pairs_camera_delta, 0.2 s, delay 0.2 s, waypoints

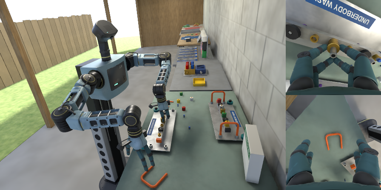R -13 279 795, 13 89 43, -63 -26 73, 112, tips 18 -65 131, 19 65 131, -19 65 131, -19 -65 131. L 152 154 1213, 22 88 43, -9 -42 90, 26, tips 18 21 131, 19 -21 131, -19 -6 126, -19 7 126. Base. Camera 1607, -12 -90 -43

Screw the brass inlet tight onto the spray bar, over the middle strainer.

R: position x=+0 y=+0 z=+0 thumb thumb_x=+0 thumb_y=+1 thumb_z=+0 index index_x=+0 index_y=-1 index_z=+0 middle middle_x=+0 middle_y=+0 middle_z=+0 ring ring_x=+0 ring_y=+0 ring_z=+0 | L: position x=-2 y=-2 z=+3 rotation rx=-1.5 ry=-11.3 rz=-5.3 grip=+16 thumb thumb_x=+0 thumb_y=+8 thumb_z=+0 index index_x=+0 index_y=-7 index_z=+0 middle middle_x=+0 middle_y=-18 middle_z=+4 ring ring_x=+0 ring_y=+17 ring_z=+4 | base forward=+0 left=+0 turn_left=+0.0
